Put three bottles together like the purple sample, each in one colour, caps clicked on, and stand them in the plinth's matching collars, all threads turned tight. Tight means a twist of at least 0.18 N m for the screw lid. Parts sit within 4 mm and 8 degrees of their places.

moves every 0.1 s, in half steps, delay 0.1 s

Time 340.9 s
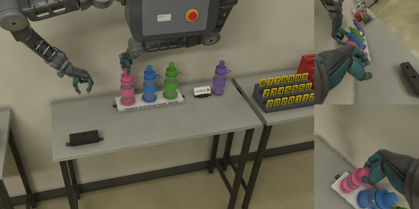C538 R462742636500600503453497588022t515527624i524564626m506564625r490541562e563681629 L413745592501600500410500457028t515475625i524432626m506432626r490459566e374623539

Ri498490497
R500496502r500500497
hold
hold
Rt502518495r500501498
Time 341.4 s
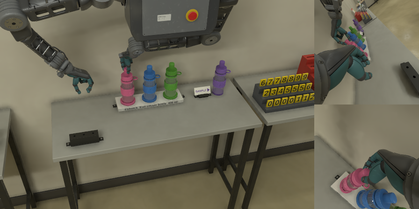C538 R462741636500600503453497588022t515527625i524564626m506563625r490541558e564681629 L413745592501600500410500457028t515475625i524432626m506432626r490459566e374623539

R500498500500502500500
R500498500500506500500t502519494
R500500500500510500500i499490497m500492497r499501499
R500500500500512500500
R500500500500514500500t501515496i499492497m500493497r500501499
R499502498t500505499i499497499m500498499r501500500
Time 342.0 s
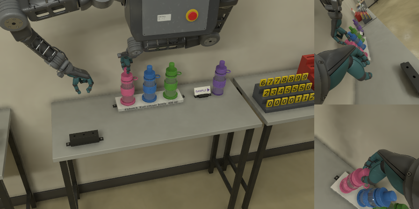C538 R462741636500600503460497592022t515527624i524564626m506564625r489542556e562682627 L413745592501600500410500457028t515475625i524432626m506432626r490459566e374623539

R499506498t500499500i499501500m500501500r501499501
Rt500497500i499503500m500503500
Rt500495500i500505500m500505500
Rt500490500i500512500m500512500r500499504
Rt500494500i500509500m500509500r500499505
